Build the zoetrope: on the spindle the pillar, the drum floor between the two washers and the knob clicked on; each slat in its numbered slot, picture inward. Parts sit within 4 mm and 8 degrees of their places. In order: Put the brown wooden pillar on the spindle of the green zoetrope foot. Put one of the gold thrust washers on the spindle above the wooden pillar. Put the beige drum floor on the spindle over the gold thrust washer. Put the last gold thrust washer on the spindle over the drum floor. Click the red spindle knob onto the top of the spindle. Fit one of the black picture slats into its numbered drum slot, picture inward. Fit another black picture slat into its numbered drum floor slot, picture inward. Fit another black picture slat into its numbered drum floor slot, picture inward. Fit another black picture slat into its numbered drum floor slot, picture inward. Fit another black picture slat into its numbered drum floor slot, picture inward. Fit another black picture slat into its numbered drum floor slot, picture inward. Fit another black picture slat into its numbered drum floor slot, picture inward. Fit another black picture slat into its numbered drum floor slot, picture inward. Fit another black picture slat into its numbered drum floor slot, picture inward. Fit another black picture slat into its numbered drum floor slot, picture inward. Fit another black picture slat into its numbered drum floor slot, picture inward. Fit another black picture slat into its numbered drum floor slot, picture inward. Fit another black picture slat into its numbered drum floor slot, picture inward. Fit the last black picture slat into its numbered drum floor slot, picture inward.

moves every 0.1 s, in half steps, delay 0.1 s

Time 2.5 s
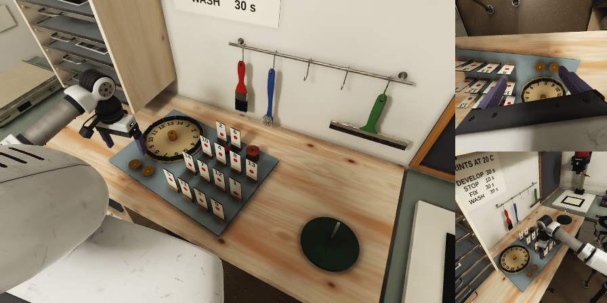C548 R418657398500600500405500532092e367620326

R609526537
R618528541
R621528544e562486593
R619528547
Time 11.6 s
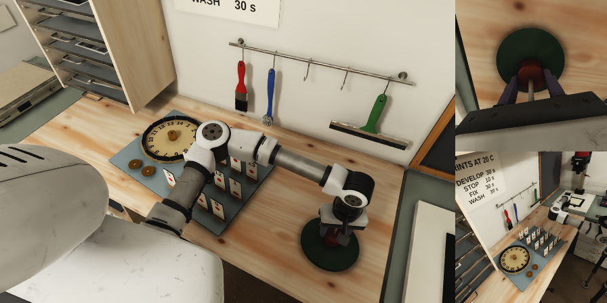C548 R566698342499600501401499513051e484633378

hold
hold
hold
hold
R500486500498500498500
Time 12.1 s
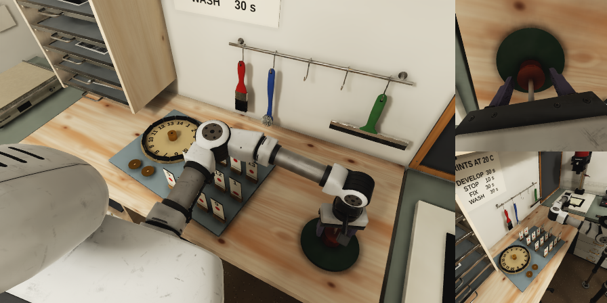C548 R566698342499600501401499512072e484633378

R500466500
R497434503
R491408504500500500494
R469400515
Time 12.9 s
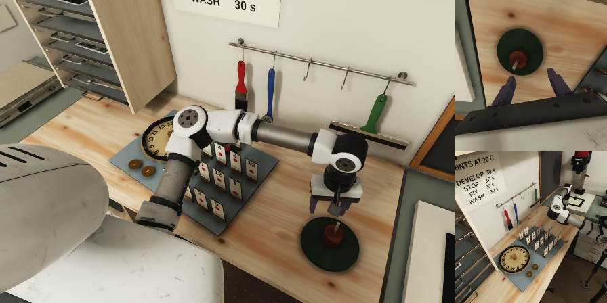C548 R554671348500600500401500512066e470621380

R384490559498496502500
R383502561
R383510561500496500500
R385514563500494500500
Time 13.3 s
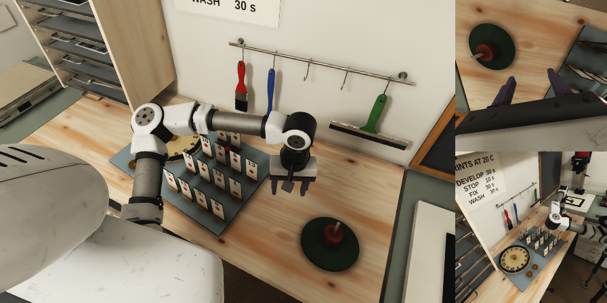C548 R529667361500600500400500510066e443621383

R385518563500494502500
R387518564500496502500
R387518564498496502500e389528464
R388518566498494502500e392500447
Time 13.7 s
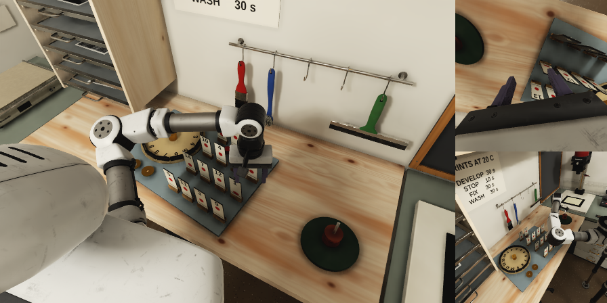C548 R504670375500600500400500506066e415628379

R388518566500494500500e400498440
R387518564500494500500e409514443
R387518560e420528446
R384518557500496502500e425516439
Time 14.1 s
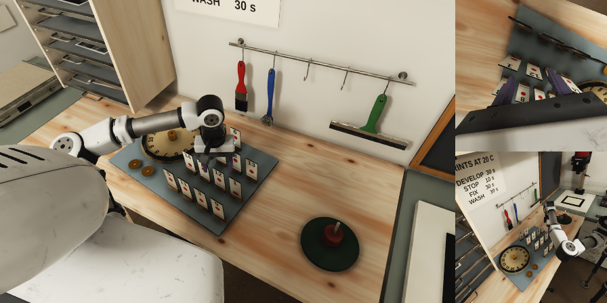C548 R480674389500600499400500502066e393631368

R383518553502494502500e433492431
R380518550502494502500e439498432
R379520546500496502500e448516440
R381526543500496500500e458524448
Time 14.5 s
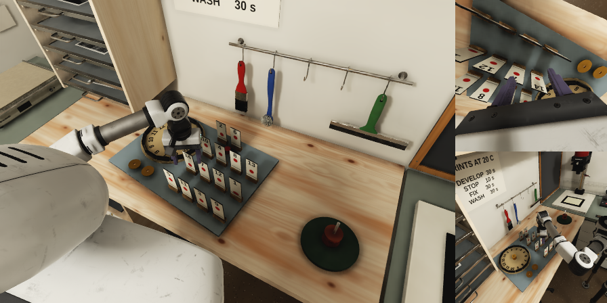C548 R454678401500600500400500498066e378632354

R381530543500496500500
R384538541
R391546537500498502500
R414556528
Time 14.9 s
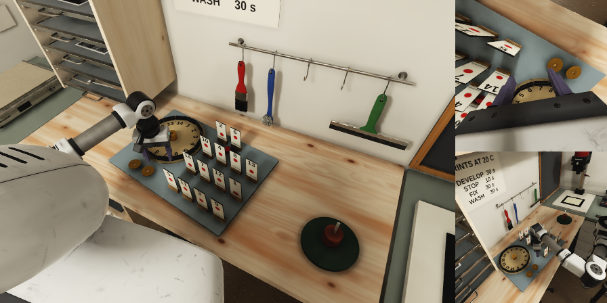C548 R428685410501600499400501496066e369638343

R439558520
R466554512
R487546505
R498534502
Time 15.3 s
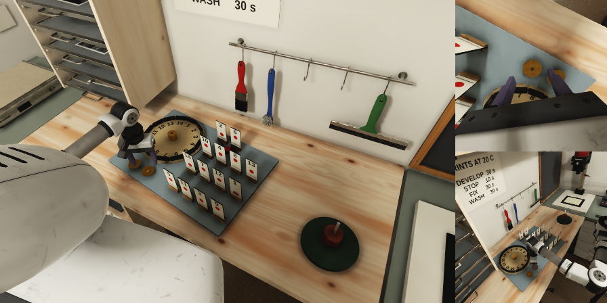C548 R413698415500600499400500495066e366646338

R500522500
R500512500
hold
hold
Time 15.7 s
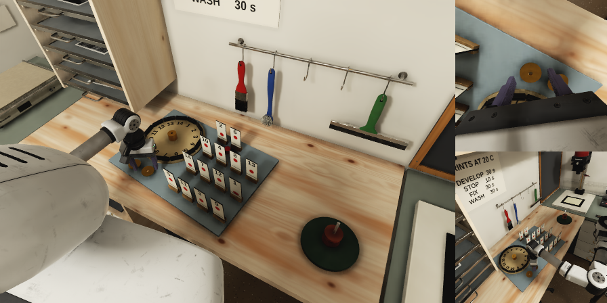C548 R413702415500600499400500495066e366648338

R502500500
hold
hold
hold
R500508502
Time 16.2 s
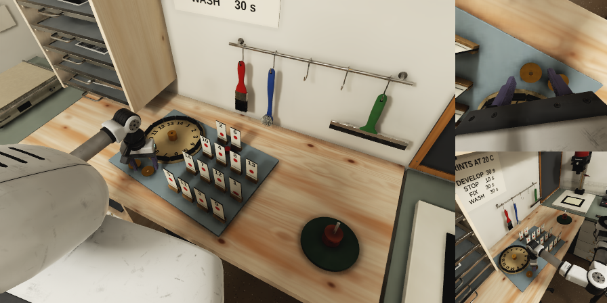C548 R413703415500600499400500495066e366648338

R502518502
R502522502
R500520500
R500514500
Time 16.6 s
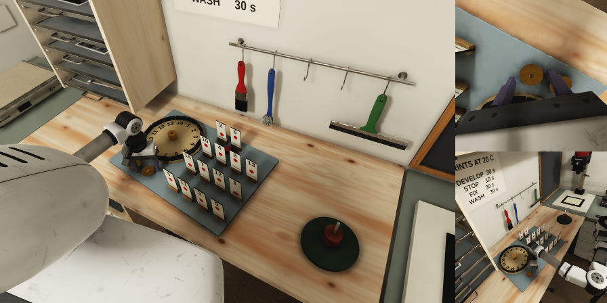C548 R414706415500600500400500495066e366649339

R500506500
hold
R500500500500500500460
R500500500500500500460
R500500500500500500460
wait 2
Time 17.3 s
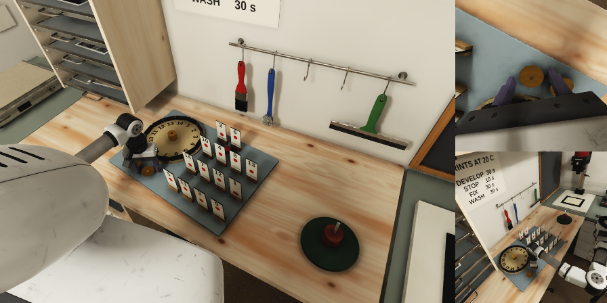C548 R414708415500600499400500495066e366650339

R500500500500500500460
R500500500500500500490
R500500500500500500490
R500500500500500500490
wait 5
R500484500
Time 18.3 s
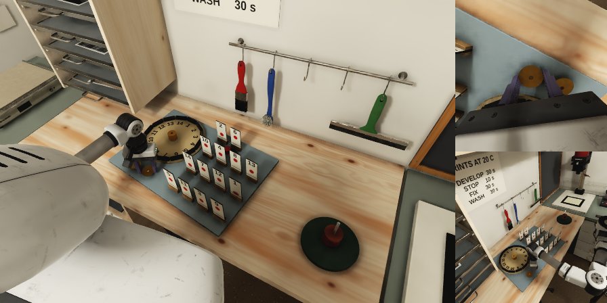C548 R414708415500600499400500495046e366650339

R504466499
R515438495
R535416490
R563414482
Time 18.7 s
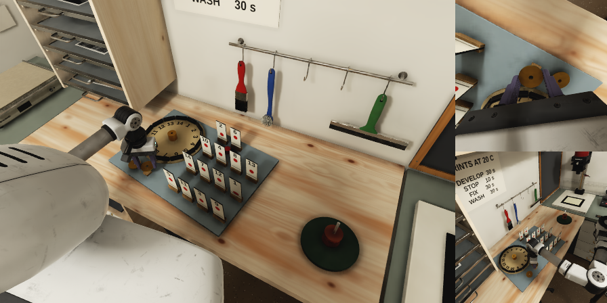C548 R416698414500600500400500495046e366646339

R590424471
R609440465
R617454463
R621466462
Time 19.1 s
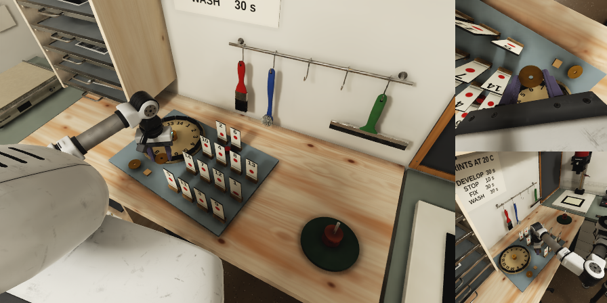C548 R439681407499600500400499495046e373635348

R622474460
R624480458
R623486456
R623486456
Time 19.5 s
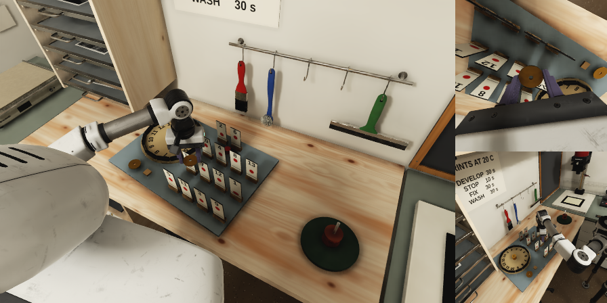C548 R466677398499600500400499495046e385629360

R620486452
R619486446
R616486441
R615486437
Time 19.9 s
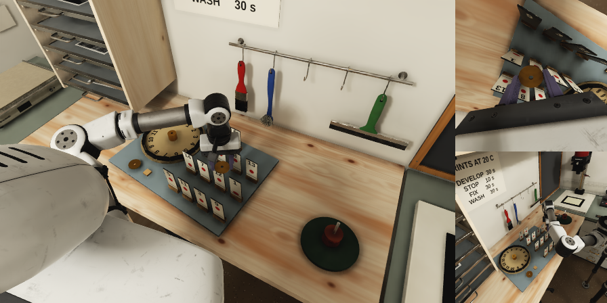C548 R489674388499600500400499495046e399625370

R612486434500498498500
R612486432
R612486432e614492532
R612488434e622506530
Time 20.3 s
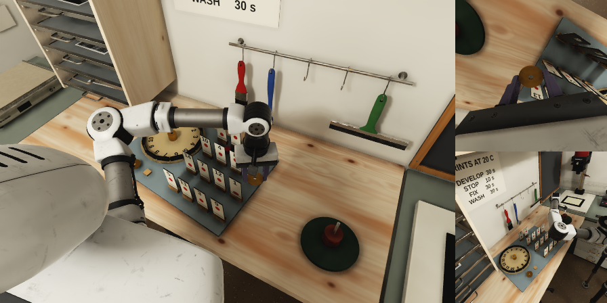C548 R514671373500600500400499494046e421618378

R612490434e623500517
R612490434
R612492432
R612496434e624502488
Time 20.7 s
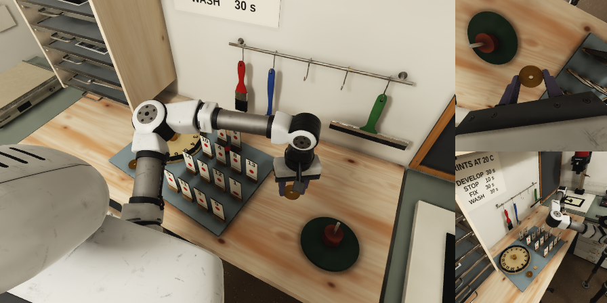C548 R541669356499600499400499494046e455617381

R609502436e624524486
R594510444e607526482
R574518457e581518480
R549526472
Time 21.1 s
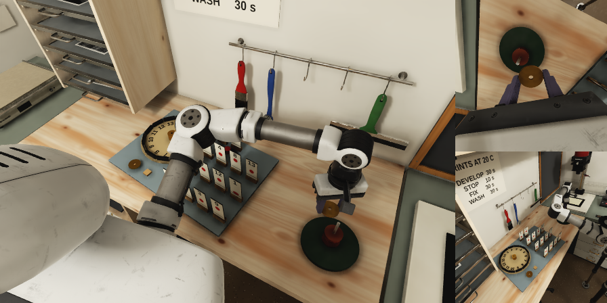C548 R562671344499600499400499494046e478621377

R529530483
R513528493
R504520499
R498512502
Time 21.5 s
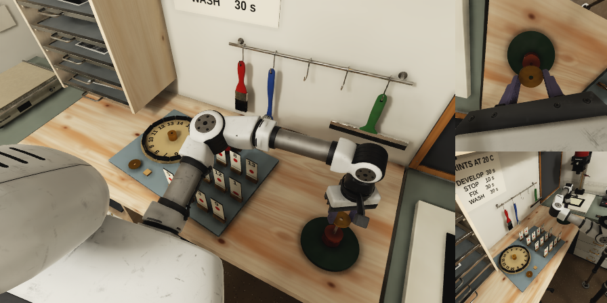C548 R566676342500600499400500494046e482624376

R498506500
hold
R500500500
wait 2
R500502500
R500510502
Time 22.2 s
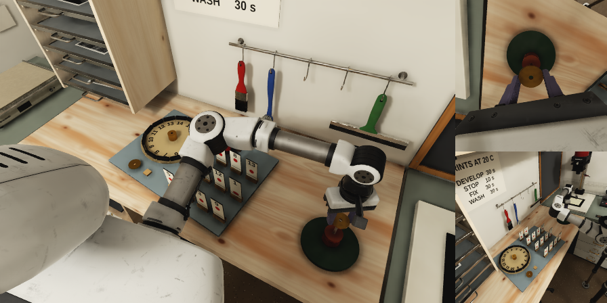C548 R566677342500600499400500494046e482624376

R498514502
R498512502
R500510500
R500510498
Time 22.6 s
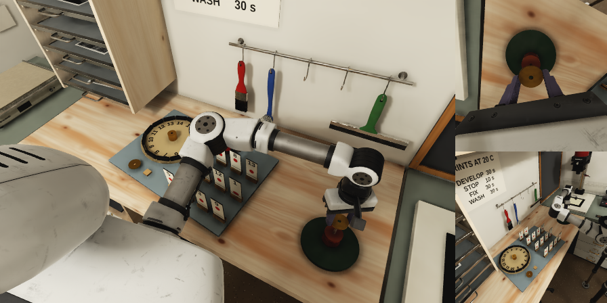C548 R565680342500600499400500494046e482625377

R500516498
R500524500
R500534502
R500542500
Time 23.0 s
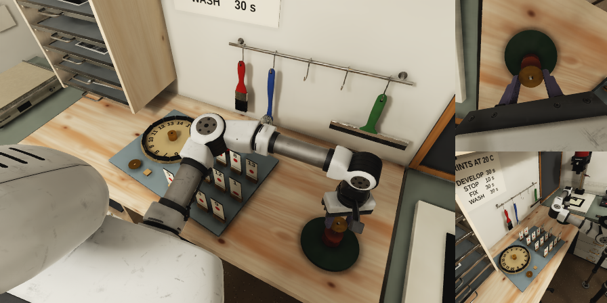C548 R565684342500600499400500494046e482628377

R500544500
R500540500
R500528500
R500516500
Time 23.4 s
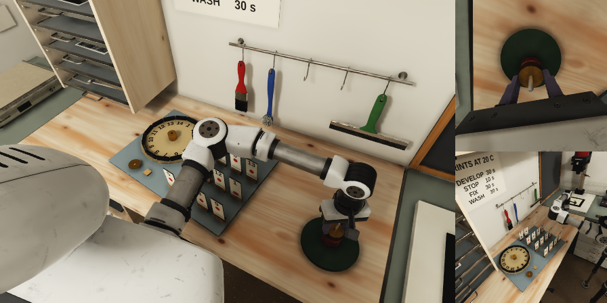C548 R565693342500600499400500494046e483632378

R500508500500500500520
hold
hold
R500500500
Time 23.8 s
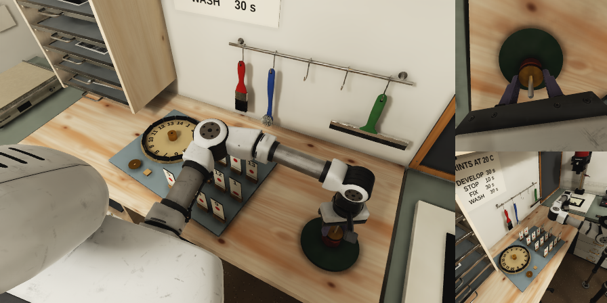C548 R566695342500600499400500494047e483632378

hold
hold
hold
hold
R498486502502500500500
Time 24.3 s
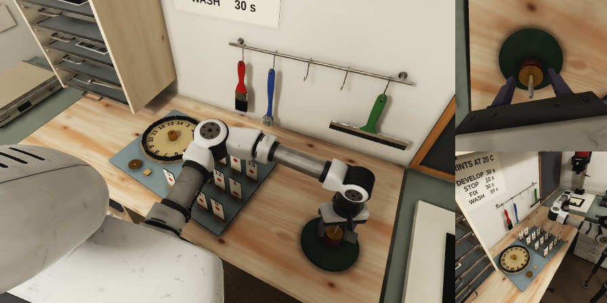C548 R566695342500600499400500494066e483632378

R494470508
R475462526
R454462549500498500492
R432470573500492500500
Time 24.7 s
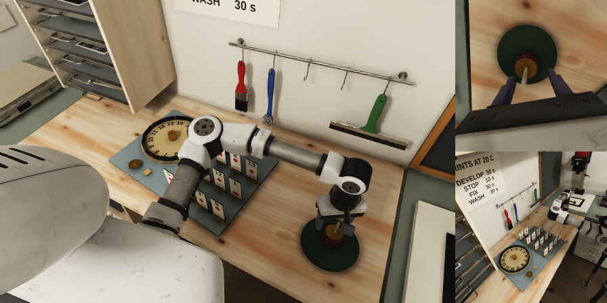C548 R562688346500600500400500494066e480630379

R419480586500488500500
R412488594500484500500
R409494596500480502500
R409498594500480502500
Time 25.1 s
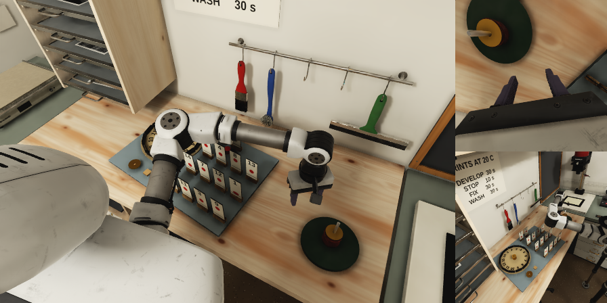C548 R542684368500600500402500482058e453627384

R411500594500478500500
R408502593500478500500
R406502593500478502500
R406502593500480502500
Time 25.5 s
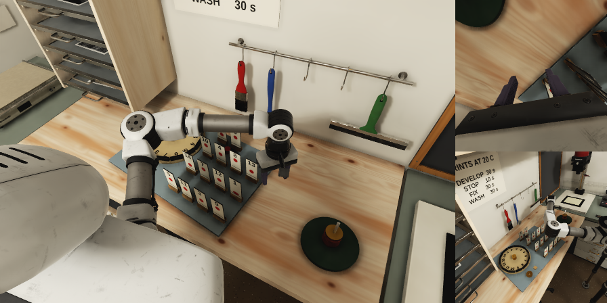C548 R524684386500600500405501468058e436628384

R408504591500480500500
R405504589500480500500
R403504588500482502500
R401502586500486502500
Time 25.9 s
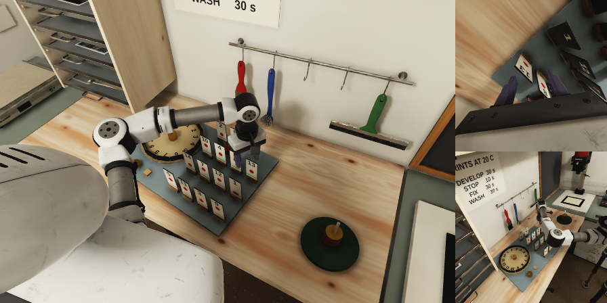C548 R504685405500600500411500455058e419630381

R400502582500490500500
R397504581
R395504579
R394502577502500502500
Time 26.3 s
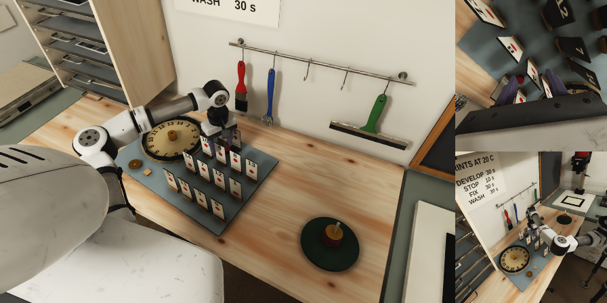C548 R482686423500600499414500449058e406632376

R394502575
R392504576
R392506576
R396506575
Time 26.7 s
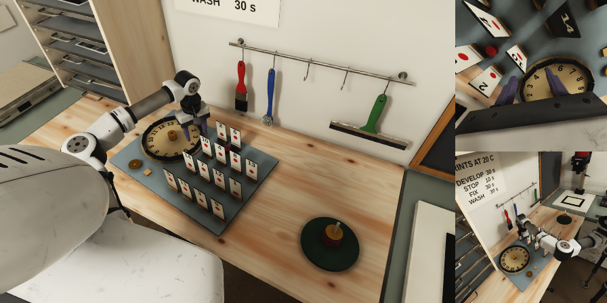C548 R458686440500600500414500449058e399634372

R397508572
R412512563
R429518551
R452524533
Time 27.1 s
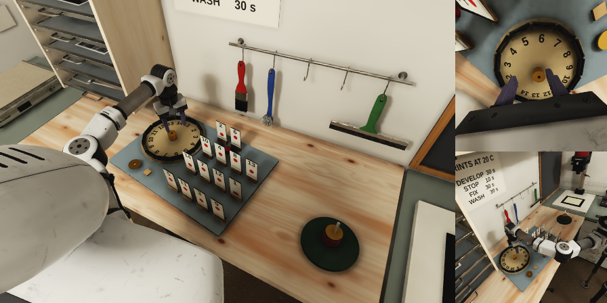C548 R437689454500600500414500449058e399637373

R472528521
R488524511
R498520502
R502512500
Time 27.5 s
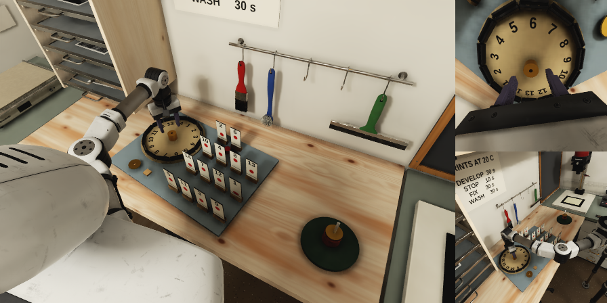C548 R432695458500600500414500449058e400640374

R500504500
hold
R500500500
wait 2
R500518500
R500534500
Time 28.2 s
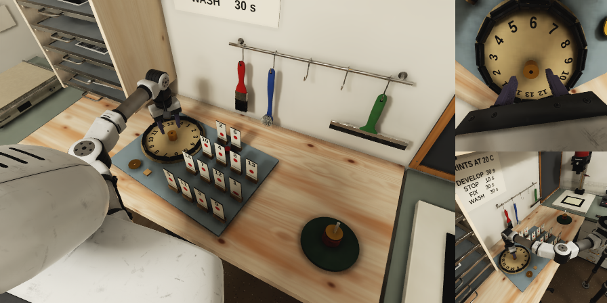C548 R432696458500600500414500449058e399641374

R500546498
R502548500
R502536500
R500518500
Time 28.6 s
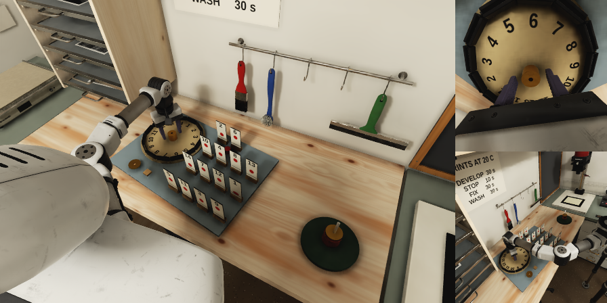C548 R432704458500600500414500449058e399645374

R500506500
hold
R500500500500500500460
R500500500500500500460
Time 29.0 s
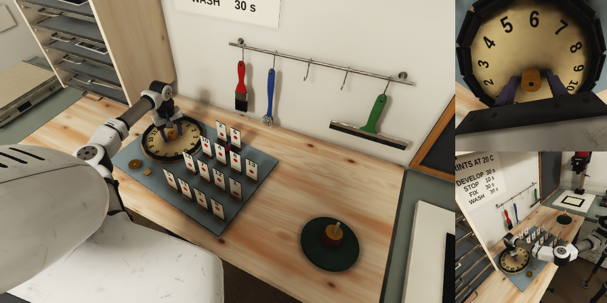C548 R432707458500600500414500449058e399646374

R500500500500500500460
R500500500500500500460
R500500500500500500462
hold
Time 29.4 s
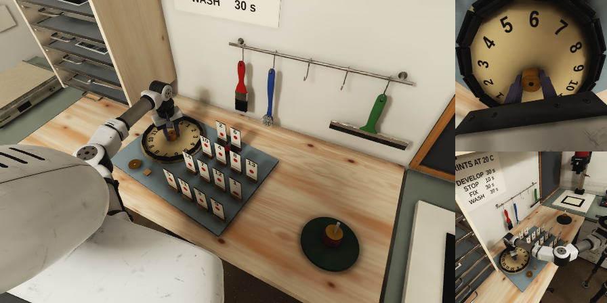C548 R432707458500600500414500449033e399646374

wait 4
R500484500
R500464500
R500430500
R502402500
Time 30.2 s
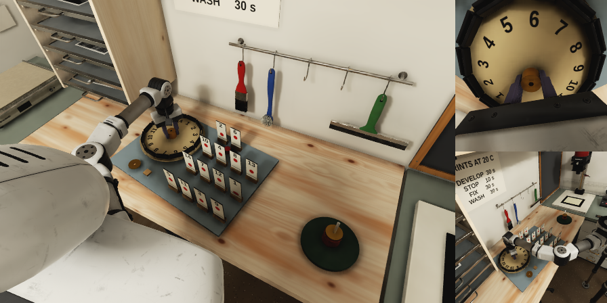C548 R432702458500600500414500449033e399645374

R505382497500502500500
R514378489500504500500
R535390474500504500500
R560410456500506500500
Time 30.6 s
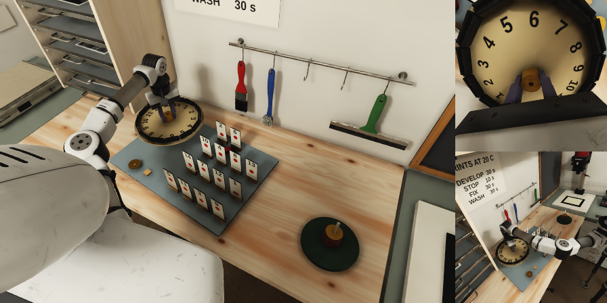C548 R436675455500600500413500451033e401630373

R583436440500508500500
R595456429500510500500
R602474426500510500500
R606484423500510500500
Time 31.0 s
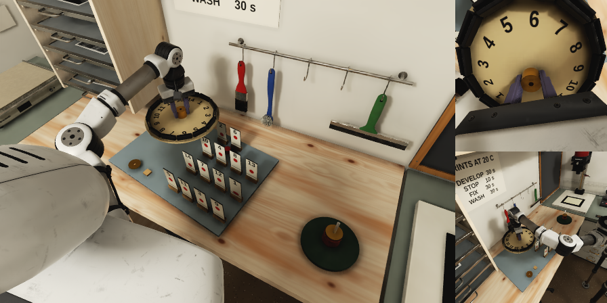C548 R452665443500600501410500456033e401625371

R609492422498512498500
R609496422498512498500
R608500424500510498500
R610502424500510498500
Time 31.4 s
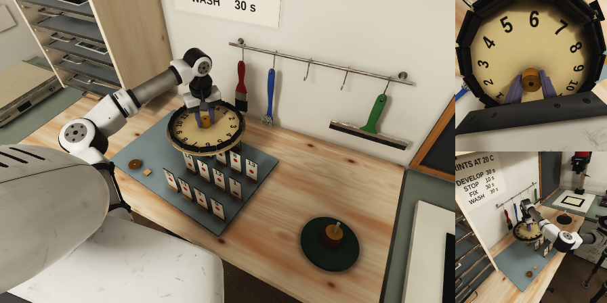C548 R475663426500600500407500464033e404622372

R608500424500512500500
R608500424500512500500
R608500422500512498500
R605500421500512498500
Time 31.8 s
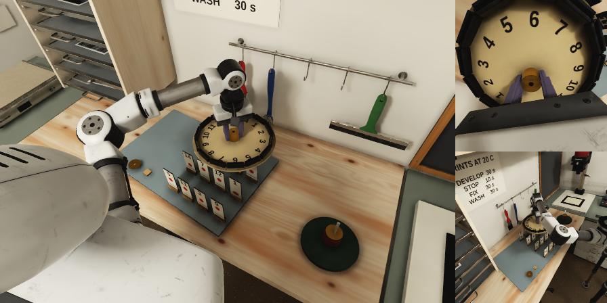C548 R502664408500600501404500473033e418619377

R603498419498510500500
R600498416498510500500
R598500414500512500500
R595500411500512498500
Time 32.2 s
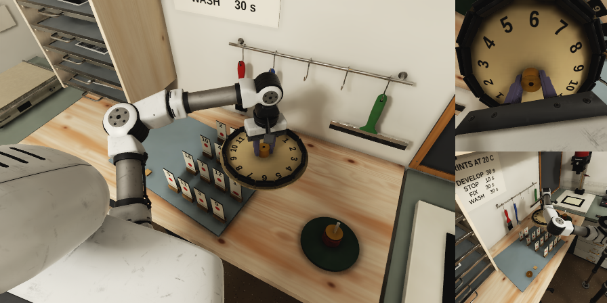C548 R524664390499600500402500481033e435617380

R592498407500510498500
R589498406500508500500
R589500404500508500500e597514503
R587502403500506498500e600520498
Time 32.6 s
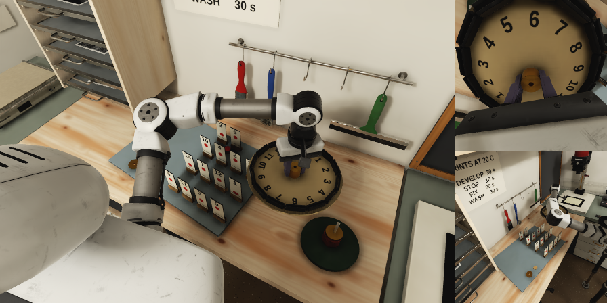C548 R541664372499600500401499486033e449615381

R582506401500504498500
R577506405
R567510417500502500500
R554518432
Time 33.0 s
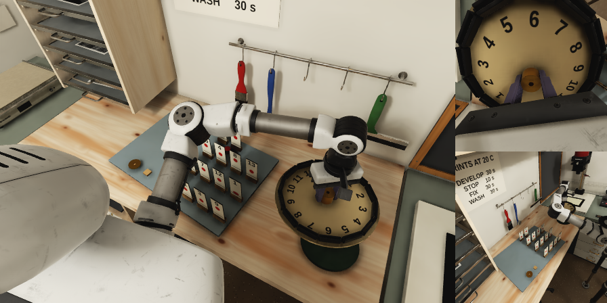C548 R559666351500600500401500489033e471618378

R535524455
R519528475
R508524490
R501518496
